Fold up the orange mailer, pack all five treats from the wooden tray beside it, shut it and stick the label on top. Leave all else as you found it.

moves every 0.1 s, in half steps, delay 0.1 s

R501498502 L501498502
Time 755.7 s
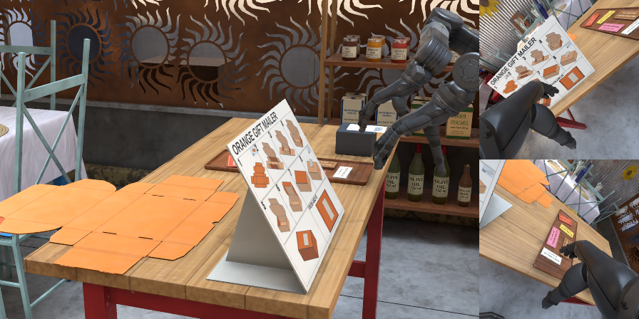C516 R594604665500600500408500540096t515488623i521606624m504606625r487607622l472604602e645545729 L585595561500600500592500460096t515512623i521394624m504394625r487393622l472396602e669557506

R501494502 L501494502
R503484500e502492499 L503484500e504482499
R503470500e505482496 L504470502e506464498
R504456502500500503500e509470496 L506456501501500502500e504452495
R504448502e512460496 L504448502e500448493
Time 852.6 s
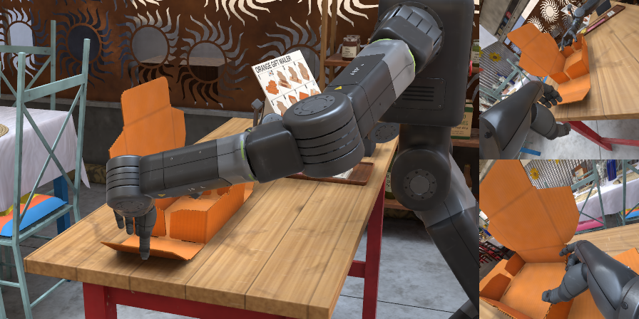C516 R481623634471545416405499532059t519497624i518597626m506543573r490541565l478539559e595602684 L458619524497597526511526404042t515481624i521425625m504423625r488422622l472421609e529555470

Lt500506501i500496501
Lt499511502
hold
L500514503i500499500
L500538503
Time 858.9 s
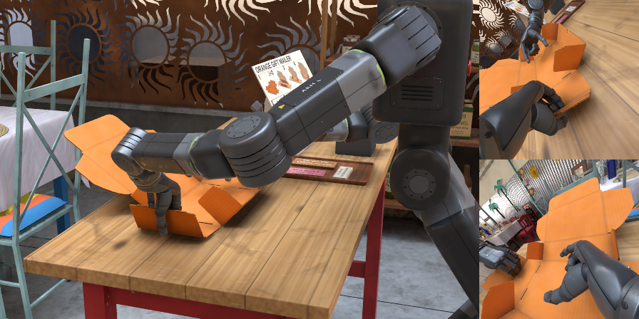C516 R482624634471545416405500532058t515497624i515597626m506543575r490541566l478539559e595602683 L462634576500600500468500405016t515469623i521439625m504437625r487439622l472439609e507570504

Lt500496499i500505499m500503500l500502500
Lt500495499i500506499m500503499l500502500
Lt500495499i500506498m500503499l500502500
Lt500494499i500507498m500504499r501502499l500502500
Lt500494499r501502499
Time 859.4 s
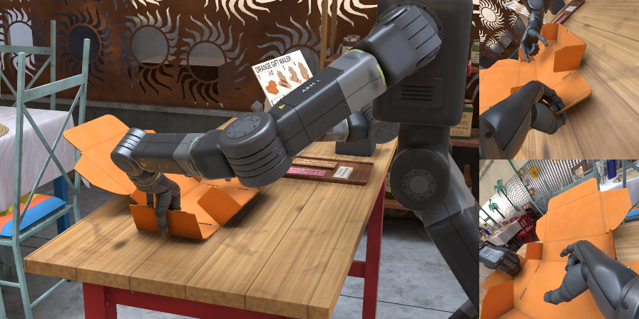C516 R482624634471545416405500532058t515497624i515597626m506543575r490541566l478539559e595602683 L462634576500600500468500405007t515464622i521443624m504441624r487442621l472442609e507571504

Lt500495499i499507498m500504499r500500501l500501500
Lt500494499i499508498m500505499r500499501l500502500
L500500497t500493498i499509497
Lt501491497i499510496m500505498r500501500l500502500
Lt501489497i499510496m500506498l501502500
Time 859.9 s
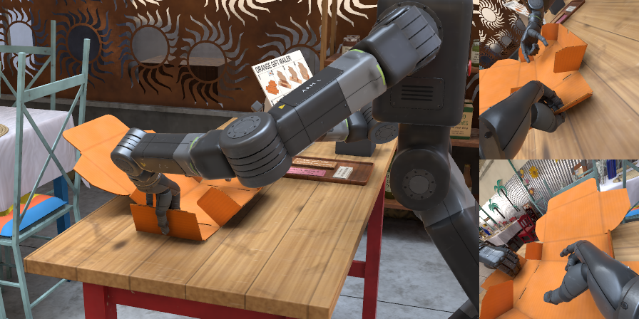C516 R482624634471545416405500532058t515497624i515597626m506543575r490541566l478539559e595602683 L462635575500600500468500405001t515461622i521446624m504444624r488442621l472445609e507571504

Lt501488496i500511496
Lt501487496m501506498r500502499
Lt502485495i500512496m501507497l500502500
R502492499 Lt502484494i499513495m501508497
R503466500 Lt502483493i498514494l500502500
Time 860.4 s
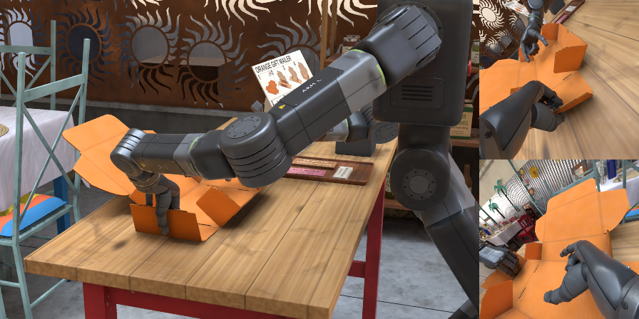C516 R482624634471545416405500532058t515497624i515597626m506543575r490541566l478539559e595602683 L462635575500600500468500405000t515461623i522447625m504445625r488444620l473447609e507571504

R503440500 Lt502481492i498515493m500509496
R504426499 Lt502480491l500501500
R507426493 L499498496t502478491i499516493m500510495r500501500
R517434483 L495498479t502477490m501510495l500501500e499490491
R528444470 L489498461t502476489i496516493
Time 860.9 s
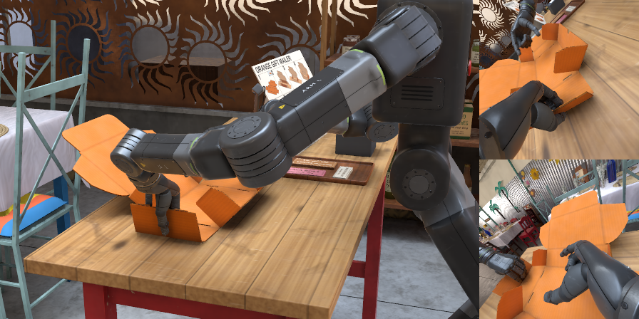C516 R483610633471545416405500532058t515497624i515597626m506543575r490541566l478539559e595601684 L461635575500600500468500405000t516461623i526449624m503447625r488445620l472449610e507570503

R543456454 L485500449t502474488r500501500
R552464442 L484498447t503473487i495516492m501510495l501502499
R559470435 L484498447
R557474439 L484498447
R536484461 L485500452
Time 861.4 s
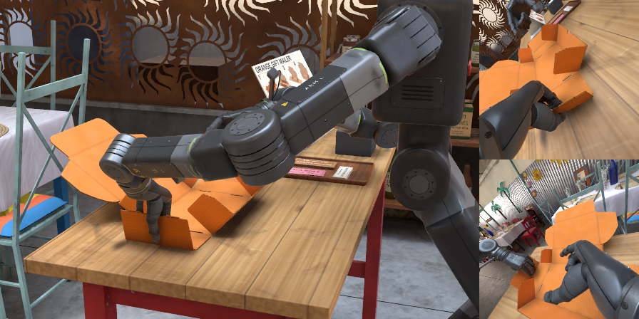C516 R494600621471545416405500532058t515497624i515597626m506543575r490541566l478539559e602606677 L457634563500600500468500405000t515461623i522449625m505448624r488446620l473450609e508568499

L484500450
L484500450
L485498456
R501498502 L490498473
Lt504472487r500501500
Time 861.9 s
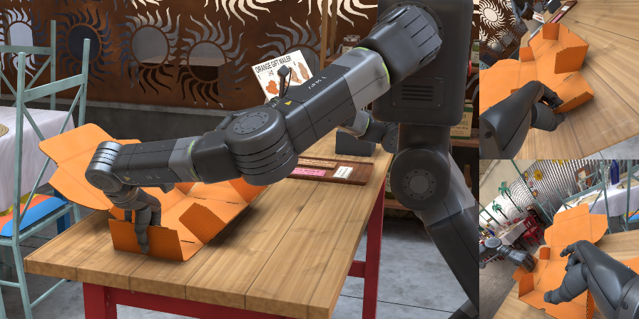C516 R497599617471545416405500532058t515497624i515597626m506543575r490541566l478539559e603607675 L454634551500600500468500405000t515462623i523449625m505448624r488446620l473450609e509567497

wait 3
Lr500502499
hold
L501500504
hold
hold
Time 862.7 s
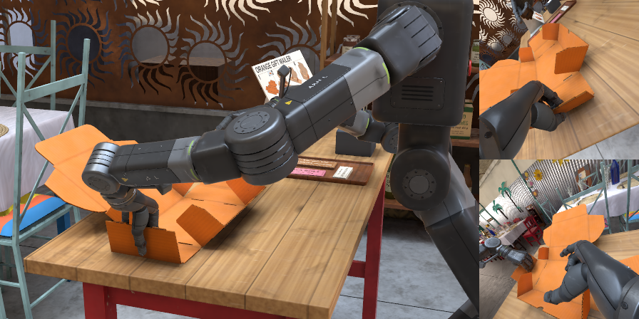C516 R497599617471545416405500532058t515497624i515597626m506543575r490541566l478539559e603607676 L453635550500600500468500405000t515462623i523450624m505448624r488447620l473450609e508567497

hold
Lt503480492i497512494m500506497r500501500
L501498502t501494498i499503499m500502499
Lt500501500i500499500m500499500r500499500l500499500
Lt500501500i501498500m500498500r500498500l500498500
Lt500501500i501498500m500498500r500497500l500497500
Lt500501499i501497500m500497500r500497500l500497500
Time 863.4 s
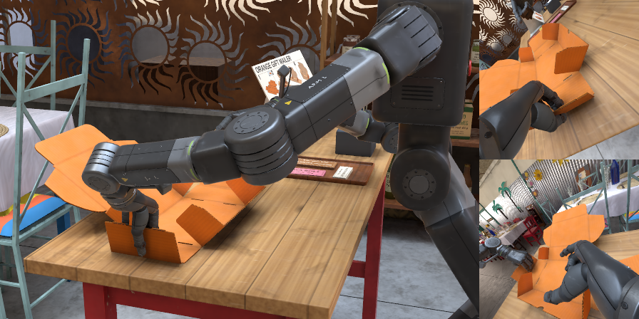C516 R497599617471545416405500532058t515497624i515597626m506543575r490541566l478539559e603607676 L453635551500600500468500405002t515465624i523448625m505447624r488446620l473449609e508567497

Lt500505499i501491500m500493500r500493500l500494500
Lt500513500i500485501m500487501r500491501l498484500
Lt500517501i500485501m499487501r500490501l499485501
Lt500515501i498490501m499490501r500489501
Lt500510500i497495500l500492500
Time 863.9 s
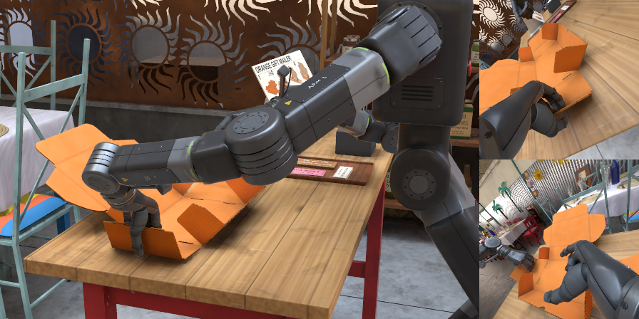C516 R497599617471545416405500532058t515497624i515597626m506543575r490541566l478539559e603607676 L453635550500600500468500405032t515479624i524432625m505433625r488435621l472432610e508567497

Lm499497500
Lt500499500
Lt500495500
L500492500t500496500i500501500r500501500l500501500
L497474490t501489499i500505499m500503500r500506500l500506500
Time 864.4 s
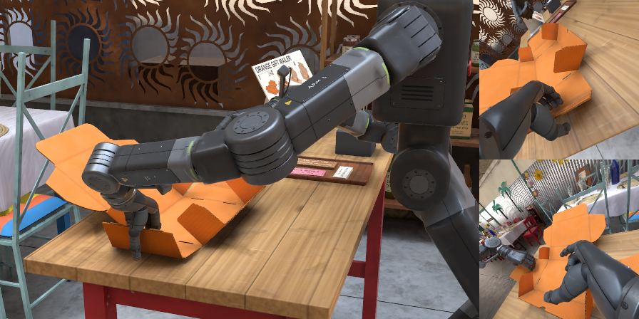C516 R497599617471545416405500532058t515497624i515597626m506543575r490541566l478539559e603607676 L453635551500600500468500405039t515483624i521429625m504429625r488428622l472426609e508567497

L493456480t501482497i500510498m500505499
L490448475500498500500t502478495i500510497m500506498r500498500l500498500
L487448475503492500500t499504501i500495501m500497500e501472477
L482452476504480502500
L478458476506468505500
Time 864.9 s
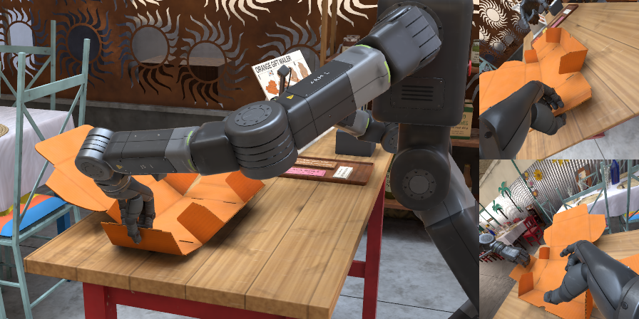C516 R497599617471545416405500532058t515497624i515597626m506543575r490541566l478539559e603607676 L450625545499600501472501404021t516469622i521434624m504431624r488429622l472427609e509561492

L474462482509462506500
L474462482509460506500
L474462482509458506500
L477464482509462506500
L485476489505476504500
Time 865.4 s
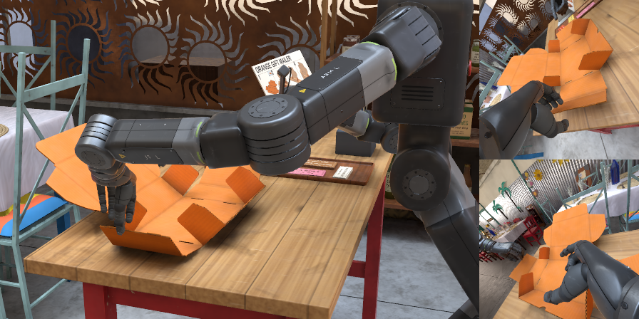C516 R497599617471545416405500532058t515497624i515597626m506543575r490541566l478539559e603607676 L444615540494600507504507400034t515478624i521429625m504428625r488428622l472426609e515558483

hold
hold
hold
Lt500501501i500497501m500501500
Lt500509502i499488502m501511494r500506497l501502500
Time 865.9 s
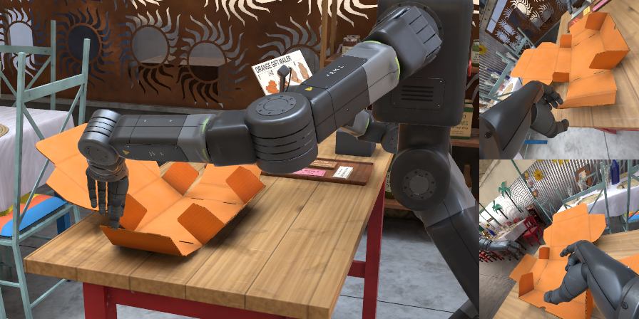C516 R497599617471545416405500532058t515497624i515597626m506543575r490541566l478539559e603607676 L442614539492599508511509401034t515478624i521429625m504428625r488428622l472426609e515558482

Lt500521502i496477501m501524477r501522484l503516494
Lt501527499i495473498m502523462r502531464l507533477
Lt501525496i498478496m500515461r502522456l506531460
Lt500515497i498487497m500504477r501509466l503515461
Li498495498m501501489l500502477
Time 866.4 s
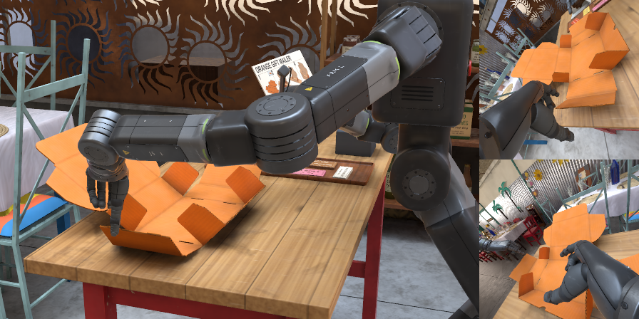C516 R497599617471545416405500532058t515497624i515597626m506543575r490541566l478539559e603607676 L442614539492599508511509401066t515508624i517397625m506456582r490460579l479462577e515558482

Lm501501495r500500496l500500492
Lr500500498l500500498
R502498499503496500500t500506501i501498500 L498494511500500503500t500491502i499510502r500500496l500500496
R506498491516488501500t500507500i501497500 L488484538495500511500i500512502m500500499
R508498484527482503500i500497499 L477474566490502517500t500492501
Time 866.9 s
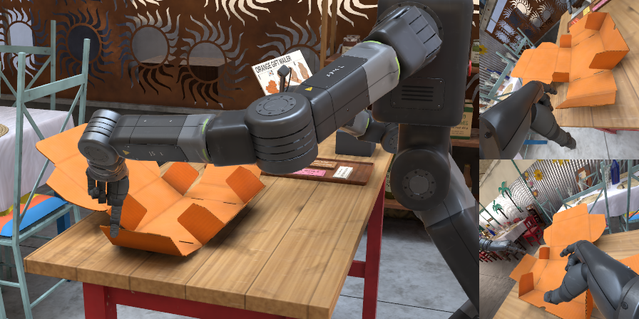C516 R497599617473547416405499530055t515500624i515595626m506543575r490541566l478539559e602606677 L442613540491599507511508401064t515508624i515400625m507457575r490460567l478461561e515558483

R509498481532478504500t500504497i500497500 L472468580486502522500t500496500i500506500
R508498480534476503500t500505492i500496498 L470470581489502525500t500497500i500505499
R509496479534476503500i500494496 L475476585490504527500t500497500i500505497
R511496477534476503500i500494493 L479482587492508530500t500496500i500506493e475500533
R511498477534476503500t500505491i500496492 L484490591495510534500i500504492e479504532
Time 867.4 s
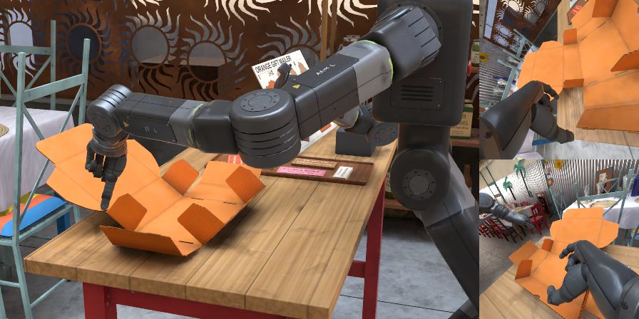C516 R499600612486568428401491510042t516509617i515587622m506543575r490541566l478539559e591602682 L434607560472596499508501400051t515500625i515412623m506457574r490460566l478461559e508558491

R511498477534476503500t500506491i500496492 L487498591497512537500t500497499i500504492e482512533
R511498477534476503500t500506492i500496492 L487510588499516536500t500497497i500504493
R512498476534476503500t500505496i500496493 L486520577502522533500t500496495i500505493
R511496475534476503500t501505498i501496494 L485534561503526528500t500495493i501504494
R511498475534476503500t501504499i501495497 L487544544501526522500t500496493i501504496
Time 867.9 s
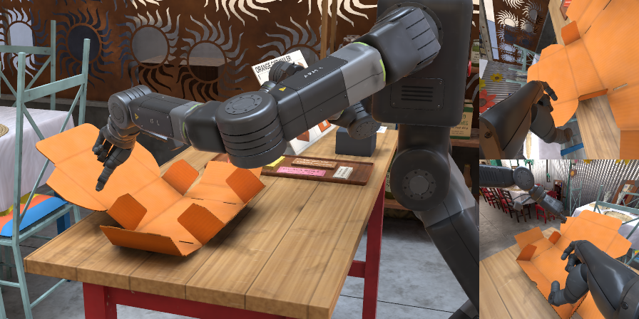C516 R502601607497586449401489487030t516517607i515580610m506543575r490541566l478539559e577597683 L429609580446584504493500400040t515494621i515421610m506457574r490460566l478461559e504563500

R511498475534476503500t501505500i501495499 L493548527501520514500t500495492i501504498
R511498475534476503500i500495500 L501546514501512509500t500496492i500504499
R511498475534476505500i500495500 L511540502t500496493i500505500
R510500473534476505500i500495500 L516530495501502502500t501496495i501505500
R506502471533478508500t500501500i501495500 L514514495t501496497i501505500
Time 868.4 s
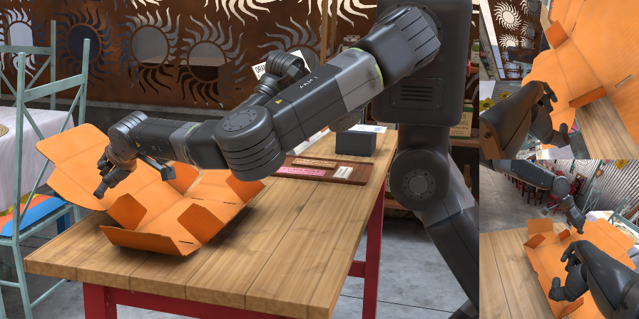C516 R504601601502597476407494465020t517523607i517572608m506543575r490541566l478539559e564592680 L428620585440579511481500402029t515486609i517427608m506457574r490460566l478461559e506569504

R502502469531478512500i501495500 Lt501495498i501505500
R501502467531478515500t500503500i500495500 Li500505500
R498502467529478516500t500504500i500495500 Lt501495499i500505500
R494504465527478517500i500495500 Lt500495500i500505500
R493504463527478520500t501504500i501495500 Lt500496500i500505500
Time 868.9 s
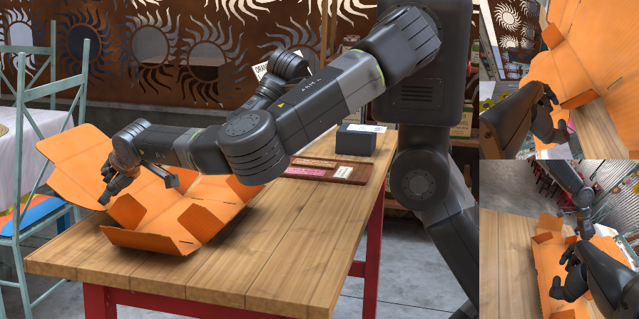C516 R504602594494600503416496447013t517526607i518564608m507543574r490541566l478539559e553587672 L429622585440579512481500402018t517479606i518435608m506457574r490460566l478461559e506569503

R492506461526480523500t501503500i501495500 Lt501495500i501505500
R492504461528478524500t501503500i501495500 Lt501496500i501505500
R489506461526478523500t500504499i500495500 Lt501495500i501505500
R489506464525478524500t500504499i500495500 Lt500495500i500505500
R489508464525478524500t500504500i501495500 Lt500495500i500505500
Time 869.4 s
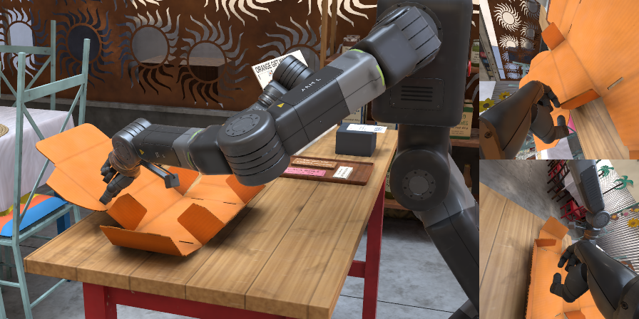C516 R500604585473594523428496431003t518532606i519556608m507543574r490541566l478539559e545583664 L429622585440579512481500402007t517472606i519443608m506457574r490460566l478461559e506569503

R490508463525478524500t500504500i501495500 Lt500495500i500505500
R489510461524480522500t500504500 Lt500495500
R486514461521480522500t500504500 Lt500496500i500503500
R485518459517482520500t500503500e482486469 Lt500496500
R483524456512482516500t500504500 Lt500496500
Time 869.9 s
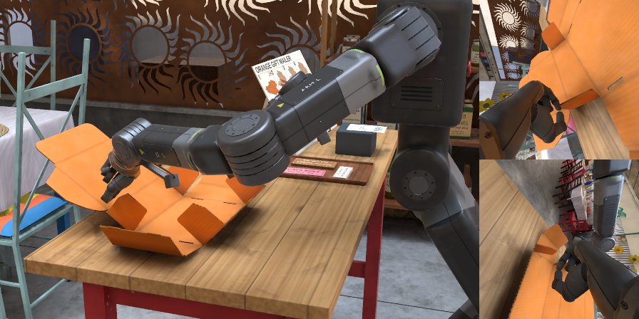C516 R495607576451580534442499419000t518537607i520551608m507543574r490541566l478539559e540580656 L429622585440579512481500402000t517465607i519448608m506457574r490460566l478461559e506569503

R479530454509482513500t500505500 Lt500496500
R476534453507484510500t500503499i500499499 Lt500495500
R477534455505484511500t501505496i501494496m500500499r500500499e510516463 Lt500495499
R477534462504486509500t501511492i502488492m500500497r500500497l501501498e518526467 L503498500t501497498i501503498
R479532478t503517489i504484488 Lt501492494i502509494m500500498r500499498l501499498
